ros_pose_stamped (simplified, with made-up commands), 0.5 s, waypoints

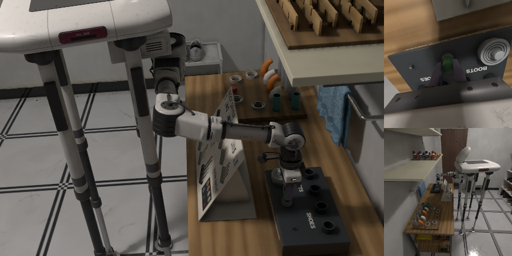R 508 -471 102, 0 0 -100, 20 98 0, 25. Base. Camera 48 -1393 1091, 15 80 -58, 97 -23 -7
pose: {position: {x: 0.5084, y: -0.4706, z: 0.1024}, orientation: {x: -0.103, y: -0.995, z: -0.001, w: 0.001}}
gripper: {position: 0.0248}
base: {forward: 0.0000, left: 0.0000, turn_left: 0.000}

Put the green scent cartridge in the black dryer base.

pose: {position: {x: 0.5095, y: -0.4707, z: 0.0997}, orientation: {x: -0.103, y: -0.995, z: -0.001, w: -0.002}}
gripper: {position: 0.0358}
